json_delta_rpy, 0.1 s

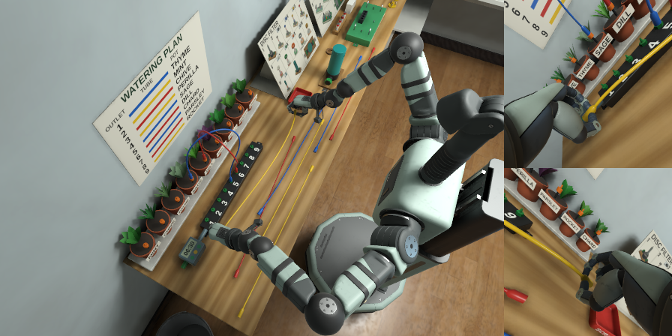R 546 -221 91, 22 7 -97, 97 -10 21, 1, tips 14 29 89, 20 46 91, 6 38 52, -9 36 46. L 567 373 77, 18 1 -98, -98 0 -18, 3, tips 15 -27 90, 16 -47 92, 6 -38 53, -8 -36 47. Base. Camera 309 605 1151, 23 -42 -88, -89 -46 -1

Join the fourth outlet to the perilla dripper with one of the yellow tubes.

{"right": {"position": {"x": 0.2, "y": 0.4, "z": 8.3}, "rotation": {"roll": 2.9, "pitch": -1.5, "yaw": -1.0}, "grip": 0.00}, "left": {"position": {"x": -0.3, "y": -2.5, "z": 8.4}, "rotation": {"roll": -3.2, "pitch": -1.4, "yaw": 1.3}, "grip": 0.00}}
